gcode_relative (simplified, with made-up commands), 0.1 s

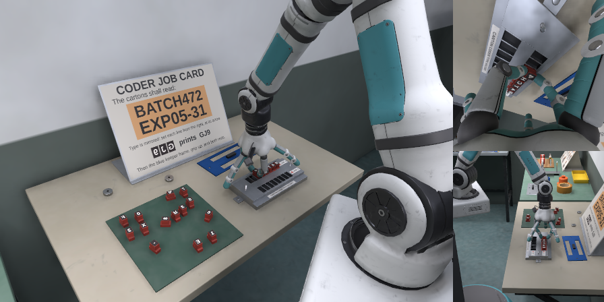R 385 -316 45, -8 -17 -98, 71 -70 7, 85, tips 0 -17 146, 112 -36 129, 11 13 149, -69 95 129, -112 -36 129. Camera 174 427 604, 33 -77 -55, -90 -43 6

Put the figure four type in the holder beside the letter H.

G91 G1 X-1.0 Y-0.4 Z-0.8 A0.3 B-0.8 C0.0 S83.2
